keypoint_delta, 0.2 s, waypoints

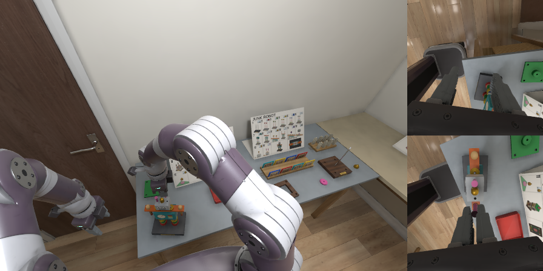R -154 625 344, 1 100 -1, -14 1 99, 11. L -380 680 246, 1 100 0, 2 0 100, 55. Base. Head -17 43. Camera 1739, 0 68 73, 100 0 0

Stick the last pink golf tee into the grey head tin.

R500510500498500510501499489 L500500500 B500500500 E500500
